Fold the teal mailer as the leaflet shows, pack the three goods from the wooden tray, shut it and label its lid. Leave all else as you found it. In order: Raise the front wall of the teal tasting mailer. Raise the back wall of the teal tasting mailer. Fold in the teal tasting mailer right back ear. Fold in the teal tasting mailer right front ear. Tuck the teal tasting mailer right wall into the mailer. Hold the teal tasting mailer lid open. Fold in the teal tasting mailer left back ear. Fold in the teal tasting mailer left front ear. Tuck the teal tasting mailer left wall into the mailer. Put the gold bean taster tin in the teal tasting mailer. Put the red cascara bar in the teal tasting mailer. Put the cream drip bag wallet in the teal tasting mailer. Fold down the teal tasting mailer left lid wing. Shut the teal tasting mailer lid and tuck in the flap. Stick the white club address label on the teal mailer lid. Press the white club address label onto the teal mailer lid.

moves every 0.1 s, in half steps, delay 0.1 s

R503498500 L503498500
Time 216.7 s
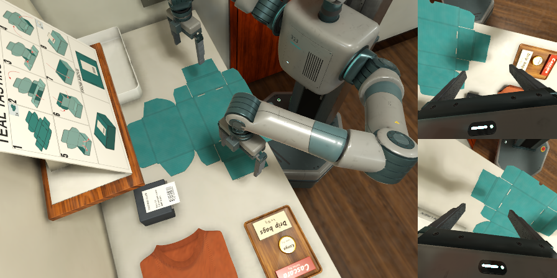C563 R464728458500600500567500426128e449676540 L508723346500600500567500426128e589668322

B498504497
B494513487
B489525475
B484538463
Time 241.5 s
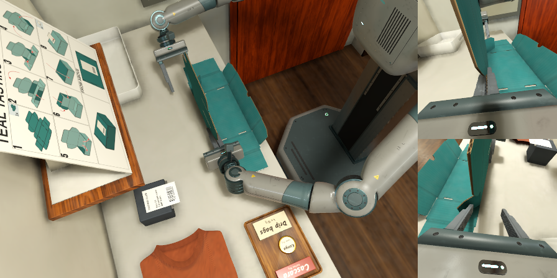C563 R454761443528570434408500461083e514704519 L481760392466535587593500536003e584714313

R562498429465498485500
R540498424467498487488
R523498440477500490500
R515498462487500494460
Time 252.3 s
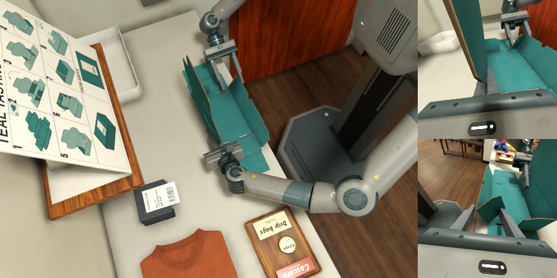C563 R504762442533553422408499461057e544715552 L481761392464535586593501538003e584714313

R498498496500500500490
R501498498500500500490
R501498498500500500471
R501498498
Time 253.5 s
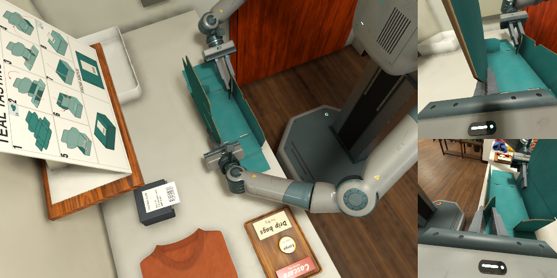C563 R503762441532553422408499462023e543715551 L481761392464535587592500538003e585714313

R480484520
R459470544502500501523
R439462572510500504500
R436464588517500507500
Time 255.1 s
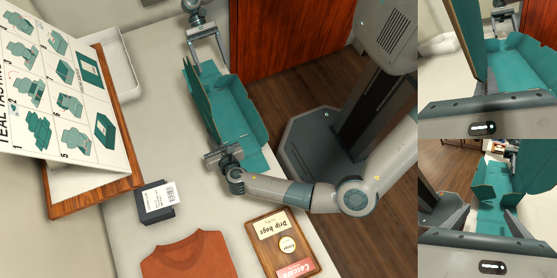C563 R485755461530560426408500462100e537705554 L481761392464533587593500538003e585715313

R425518607514498505500 L505474497510500504500
R465554594532498512500 L505480497
R503584575547498520500 L504486498
R530576526541500517500
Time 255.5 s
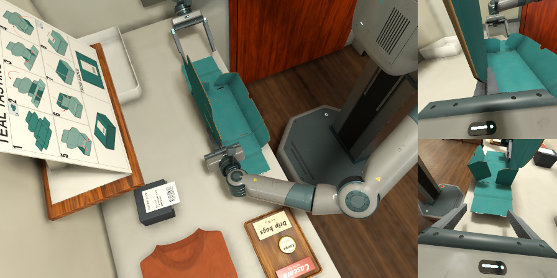C563 R470756479530563429408500461120e531701551 L481758391464529589593500538003e586716313

R540548479526500512500 L504494501
R536518449
R532500446505500504500
R528480458506502511500
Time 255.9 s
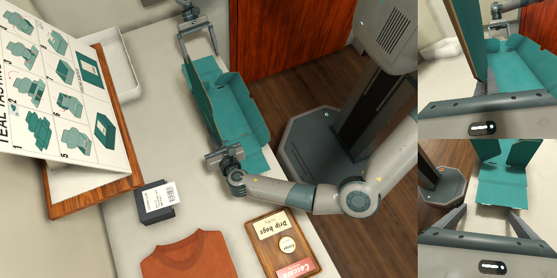C563 R474768482524579443408500461120e535701555 L481757391464528589593500538003e587716313

R528460468507506522500 L503498500
R532442467511512533500 L502502504500500503500
R540432455511516542500 L500510506499500502500
R548432439511516545500 L499516507496498499500
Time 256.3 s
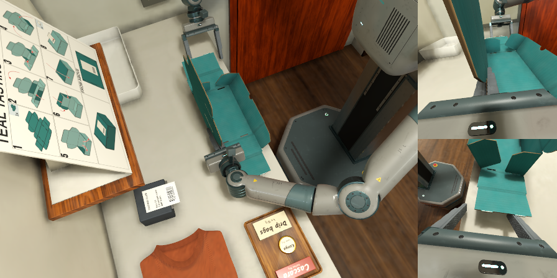C563 R478763476514583446407493464120e538697561 L482757391465529589593500537003e586716313

R555436426512516547500 L498520506494496498500
R561446410513520546500 L497522503493496499500
R563458398515528540500 L497522503493496499500
R556470394518534531500 L499516502
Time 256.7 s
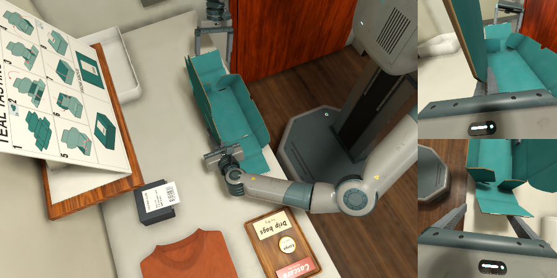C563 R486754466488587453408472472120e543691568 L482760392466533588593499536003e585715314

R543480399518538521500
R519492415519532514500
R489492434518524510500
R468494448517510507500
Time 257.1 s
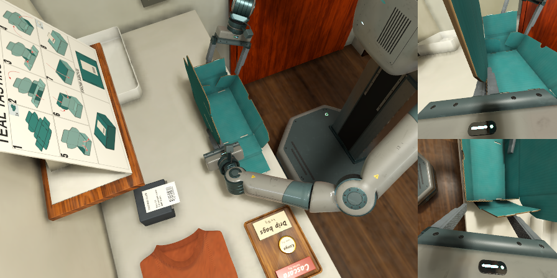C563 R493751451467588466409461486120e537705554 L481761392466535587593500537003e584714314

R462496456516496506500
R470498458516480506500
R485500460519466506500
R500508460523456501500
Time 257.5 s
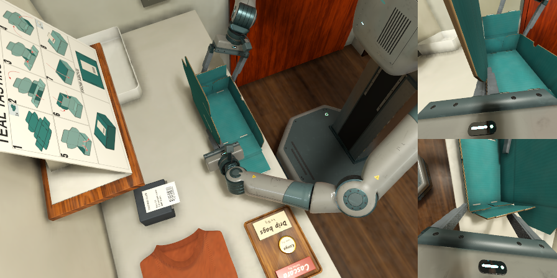C563 R489750444463589474410458485120e529710541 L481761392464535586592500538003e584714313

R506518463528452495500
R508528467529454488500
R507534474530460481500
R503542484531466471500
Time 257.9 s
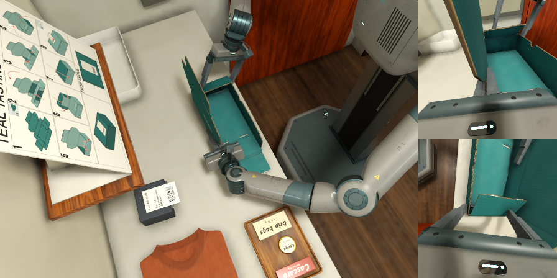C563 R488751438468592478416461461120e523709533 L481761392464536586592500539003e584714313

R501544498533466462500
R501532520532446464500
R501516541527418473500
R488504550523388483500e461420511
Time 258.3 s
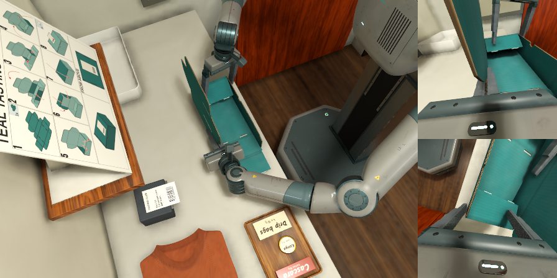C563 R489758436488599491424485437120e516706523 L481761392464535586592500539003e585714313

R473498548521370489490e450386515
R464496532517370493500e451392502
R465496512510380495466
R474500493505394497500
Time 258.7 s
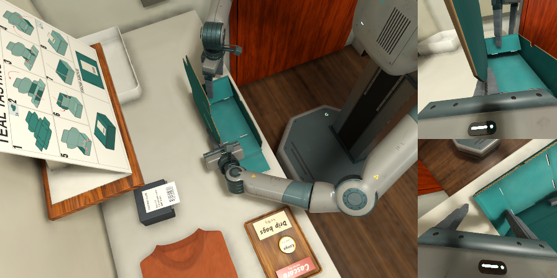C563 R486758442498600498468497405110e510692525 L481761392465535587593500538003e584714313

R483504480503406500470
R494510473503430500500
R497518479502456501491
R500530484500478500500
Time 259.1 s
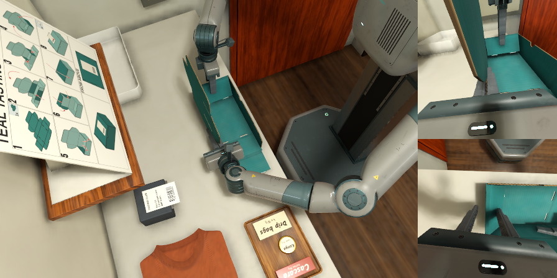C563 R482758440500600500530500405055e507687522 L481761392465536587593500538003e584714313

R502540491500490500496
R503542497
R500538503502500501490
R499524507
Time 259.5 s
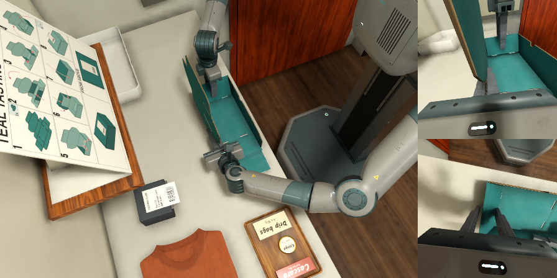C563 R482763438500600500540500408044e507689519 L481761392465536587593500538003e584714313

R496510510500502500496
R496498510
R497492513500500500469
R498490511
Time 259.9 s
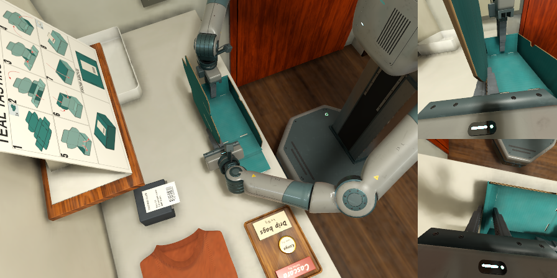C563 R482766439500600499539499408031e507690520 L481761392465536586592499538003e584714313

hold
R500498503
hold
R501504498
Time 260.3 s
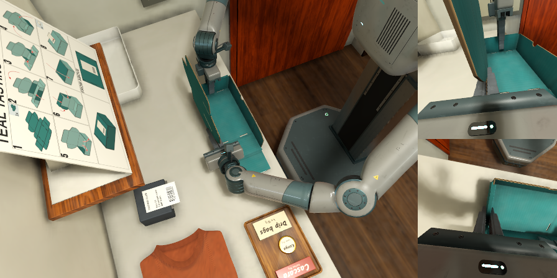C563 R481765441500600500539500408009e507690521 L481761393465535587592499538003e584715313

R501512498
R501520498
R501526498
R501534498
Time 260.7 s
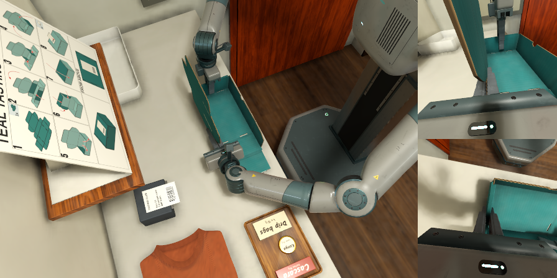C563 R481766441500600500539500408008e508690521 L481761393465536586592500538003e584715313

R501542498
R501550498
R503552500501498498500 L503506497
R506548500
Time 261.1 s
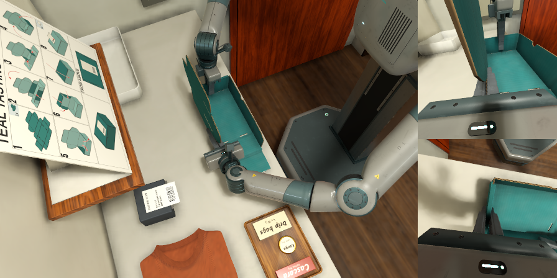C563 R481767441498600499538500408009e508691521 L481761393464535586592500538003e584715314

R506540500
hold
hold
hold
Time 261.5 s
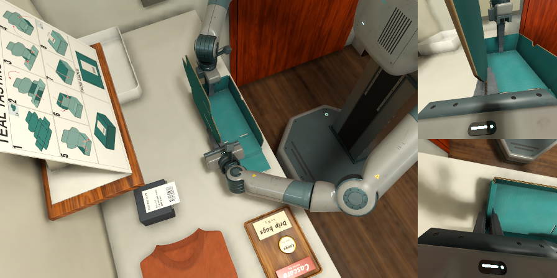C563 R481769440498600500539501408009e508692520 L481761393464535586592500538003e584715314

hold
hold
R507514501
R509502502500498497515
R509492502
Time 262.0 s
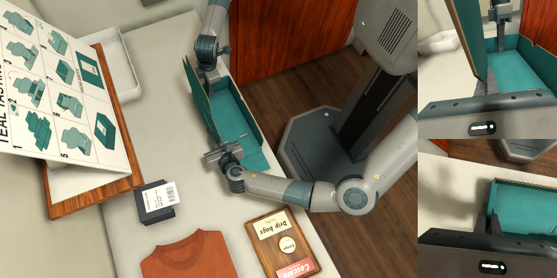C563 R481770440498600500539501408009e508692520 L481761393464535586592500538003e584715314

R507472501
R504432501
R503400500
R501376498
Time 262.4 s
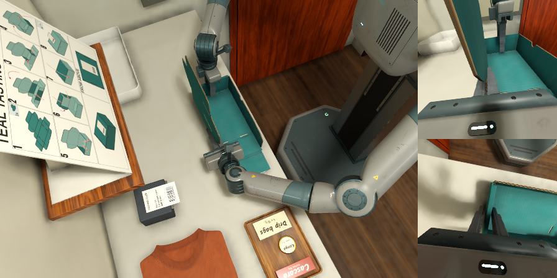C563 R482767441499600500540500408024e508690521 L481761392465535587593499538003e584715313

R501374498
R501408498
R501450498501500498476
R504492498
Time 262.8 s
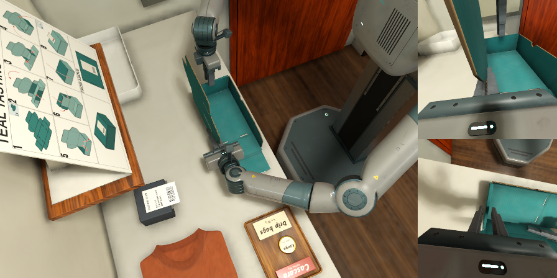C563 R481748441499600500540500408024e505682522 L481761392465535587593499538003e584715314

R503518497
R503538500
R503548500
R503540500
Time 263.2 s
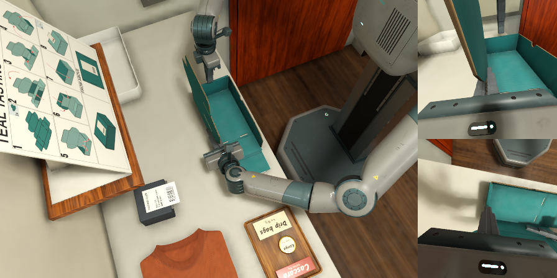C563 R482749440500600500539500408000e505682522 L481761392465535587593499538003e584715313

R502516501499500502510
R501482508496502499506
R500448521488508492514
R496424544469518484500
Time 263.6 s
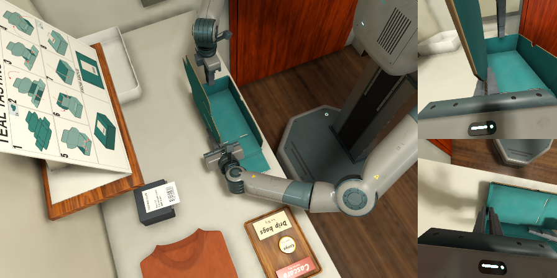C563 R482751441500600499539500408006e506683522 L481761392465535587593500538003e584715314

R490422566453530475505
R482438575447548467500
R472454568451562462504
R464468556458572460500
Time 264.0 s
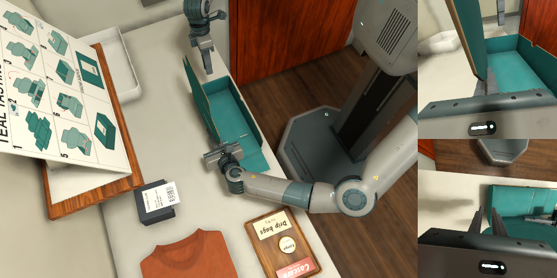C563 R481742447508598483529481406023e512679539 L481761392465535587593500538003e584715314

R462478546465578458505
R460484542470580455500
R459484541471580454506
R451486534471578451500
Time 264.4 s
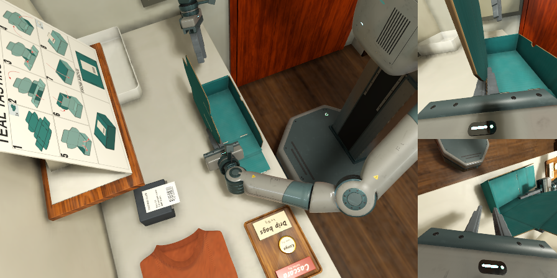C563 R474737457517587453479457412032e521679551 L481761392465535587593500538003e584715314

R444488525471576448515
R426492502469566441500
R408494480467558434515
R395498461466550430500
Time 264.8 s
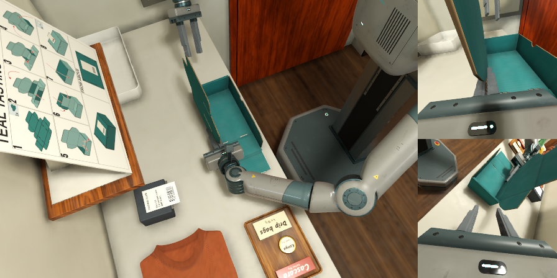C563 R467735462516575436439457434053e525681555 L481761392465535587593500538003e584715314

R391498452464546429516
R398498453465542434500
R408498456469538441500
R421500457473532449500
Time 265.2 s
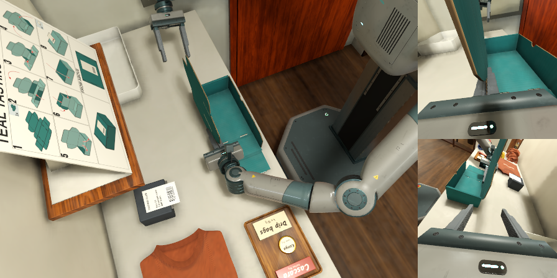C563 R448735456521551416408480465084e515690538 L481761392465535587593500538003e584715313

R454502443481524464500
R491506425489512479500
R528506423497500492500
R550504434500488497500
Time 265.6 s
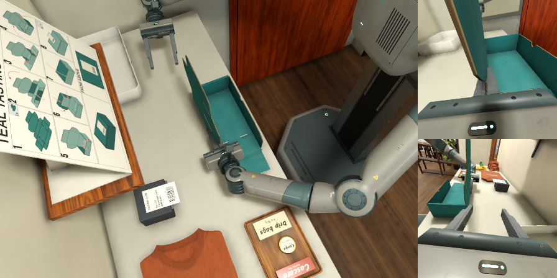C563 R439735450518535408402498480084e510694522 L481761392465535587593500538003e584715313

R566502462500480500500
R576498487500474500500e505500507
R584496499500474500500
R586492499500474500500
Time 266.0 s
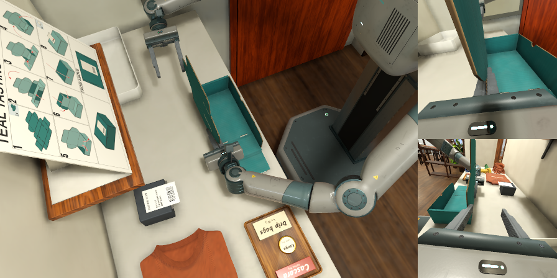C563 R447736440526534410404500472084e511696523 L481761392465535587593500538003e584715313

R587484483
R583474469500488500500
R572458449
R558448437
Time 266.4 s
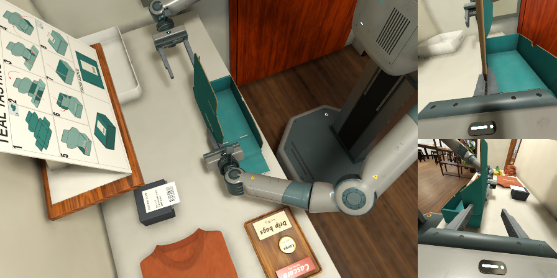C563 R460735439535535413407500462084e514696530 L481761392466533588593500536003e584715314

R538442427
R519446426498500499488
R509462444
R506480466500500500460
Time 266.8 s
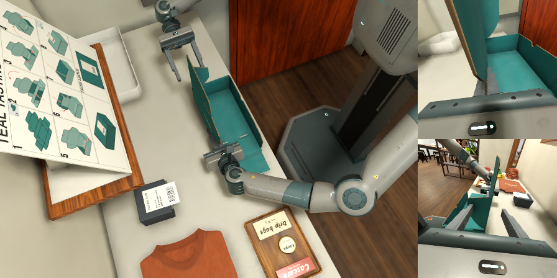C563 R467728430537535414408500461084e515695532 L481761392465534587593500537003e584715314

R508492485500502500460
R505496494500502500460
R504498498500502500490
R503498500500500500493
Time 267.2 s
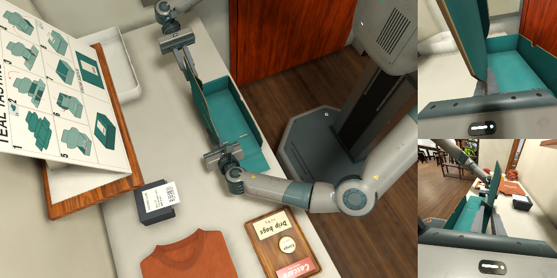C563 R468724425536535414408500461007e514695531 L481761392465534587593500538003e584715314

hold
hold
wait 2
R503502497
R503504497 L504506498502500501532
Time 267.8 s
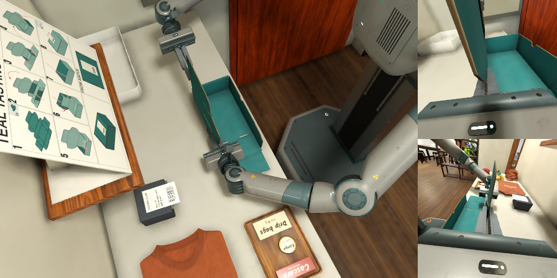C563 R468724425536535414408500461006e514695531 L481761392465535587593500537003e584715314

R503506497
hold
hold
L505500494500498500500
L521496455491498498500e512474462
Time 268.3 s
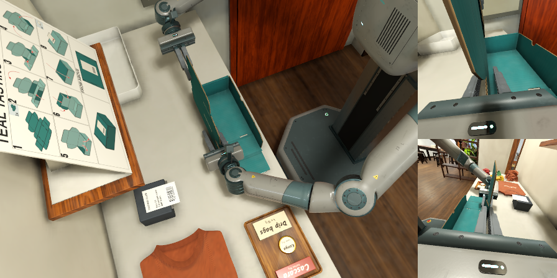C563 R468724425537534413408500461006e514695531 L481762392465535587593500537035e584715314

L541490405480498493500
L556482363470498489500
L564478346462500483500
L561476343456500480500
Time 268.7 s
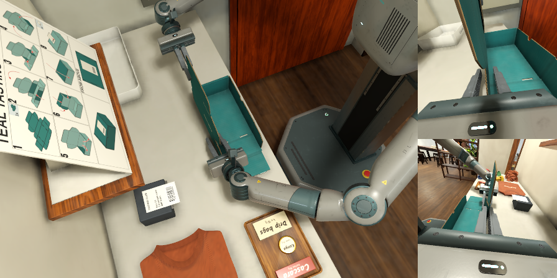C563 R468724425537534413408500461006e514695531 L485761381465544583592501539035e588708304

L548476348453500480495
L502486377455500482500
L450498411461500484500
L436502449474502488500
